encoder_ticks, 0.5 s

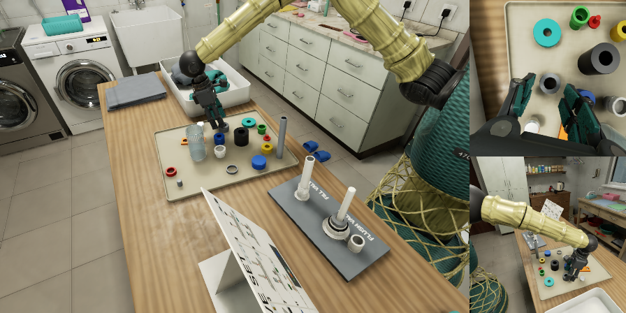R joints 146 38 -14 80 -20 -75 15, 662 -669 57, -24 18 -95, 61 79 0, 55. Torso joints 457. Camera 1102 39 612, -43 -60 -67, -79 61 -3
3714,2478,1892,2953,1816,1195,2224,55,457

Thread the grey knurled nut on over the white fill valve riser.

3700,2482,1894,2960,1817,1216,2224,55,457
